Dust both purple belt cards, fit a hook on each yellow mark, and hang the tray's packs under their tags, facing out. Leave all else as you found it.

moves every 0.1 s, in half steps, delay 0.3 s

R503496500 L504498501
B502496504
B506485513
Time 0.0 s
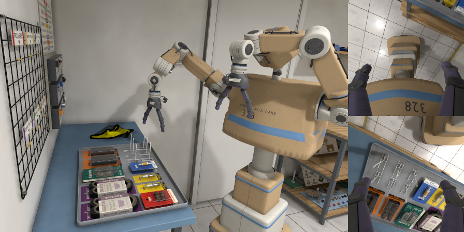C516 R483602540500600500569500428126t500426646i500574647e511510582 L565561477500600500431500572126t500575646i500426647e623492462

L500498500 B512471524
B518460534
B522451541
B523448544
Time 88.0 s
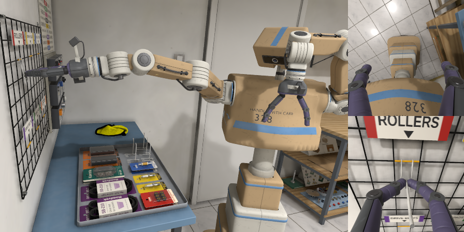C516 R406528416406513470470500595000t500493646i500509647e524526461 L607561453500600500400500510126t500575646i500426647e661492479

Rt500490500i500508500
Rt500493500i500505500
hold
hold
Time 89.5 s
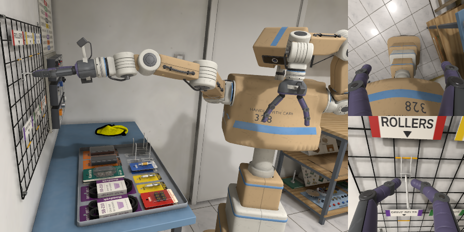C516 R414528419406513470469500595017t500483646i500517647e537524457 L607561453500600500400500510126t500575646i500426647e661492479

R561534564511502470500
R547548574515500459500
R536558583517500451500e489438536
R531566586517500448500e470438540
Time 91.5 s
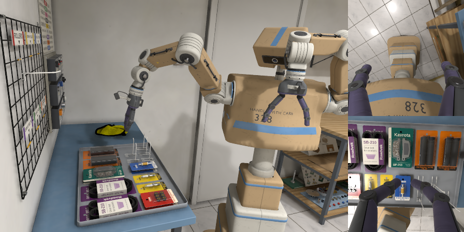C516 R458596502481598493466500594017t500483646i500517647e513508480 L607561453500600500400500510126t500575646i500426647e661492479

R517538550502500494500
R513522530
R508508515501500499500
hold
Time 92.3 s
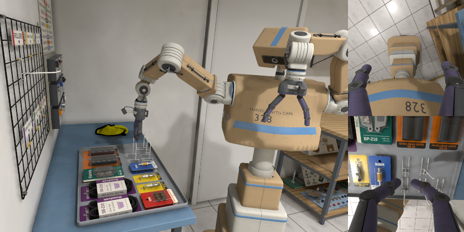C516 R464611520490599496465500594017t500483646i500517647e501514487 L607561453500600500400500510126t500575646i500426647e661492479

R501498501
R500498500
hold
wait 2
R503506503
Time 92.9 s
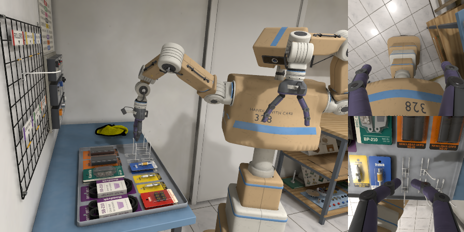C516 R464611520490599497465500594017t500483646i500517647e501514487 L607561453500600500400500510126t500575646i500426647e661492479

R503518503
R501538501
R501554501
R501564501499502501500
R504566501
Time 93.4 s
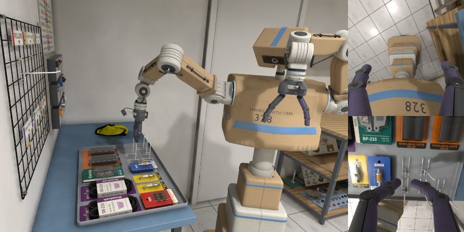C516 R464615520490599497465500594017t500483646i500517647e499517487 L607561453500600500400500510126t500575646i500426647e661492479

R503564503
R503556503
R501540501
R503526503
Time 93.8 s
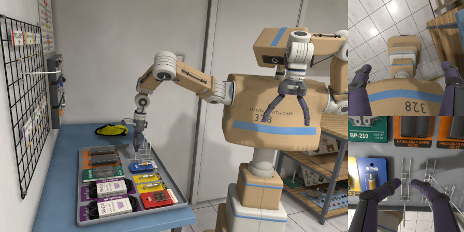C516 R464629520491599496466500594017t500483646i500517647e494526488 L607561453500600500400500510126t500575646i500426647e661492479

R503514503
R501506501
R503500500
hold
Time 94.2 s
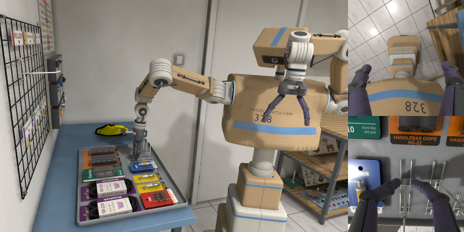C516 R464638520490599496466500594017t500483646i500517647e492530490 L607561453500600500400500510126t500575646i500426647e661492479

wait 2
Rt500506500i500494500
hold
Rt500506499i500494499
Rt500506499i500493499
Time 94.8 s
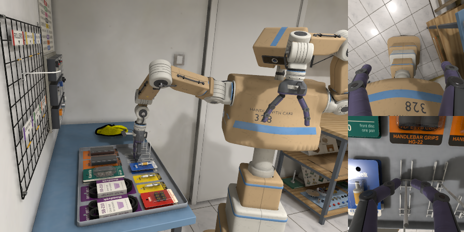C516 R464639520490599496466500594017t500483646i500517647e492531489 L607561453500600500400500510126t500575646i500426647e661492479

Rt500506500
Ri500495500
Rt500501499i500496498
Rt500502498i500495497
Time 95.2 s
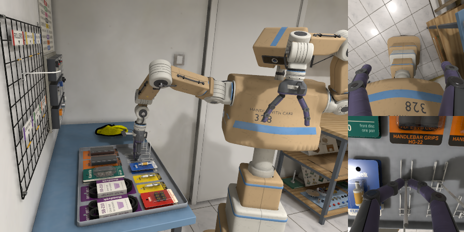C516 R464638520490599496466500594001t500491646i500509647e492531490 L607561453500600500400500510126t500575646i500426647e661492479

Rt500505498i500492497
Ri500494498
hold
hold
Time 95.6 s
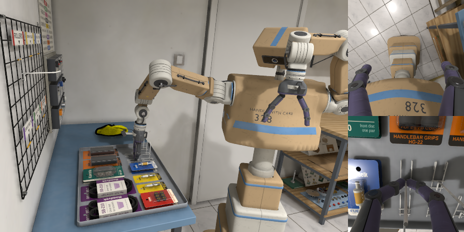C516 R464639520490599496466500594000t500492646i500508646e492531489 L607561453500600500400500510126t500575646i500426647e661492479

R503492503
R503482503
R501462501
R501444501
R503424500e525454490
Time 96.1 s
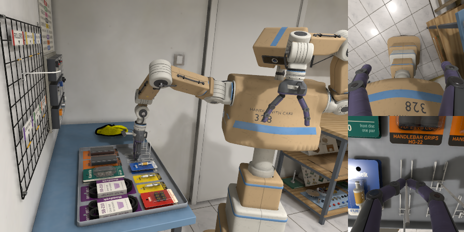C516 R464638520490599496466500594000t500492646i500508647e492530489 L607561453500600500400500510126t500575646i500426647e661492479

R501408501e531446493
R497400500500500503500e535446494
R489396498498500506500
R477400493494500513500
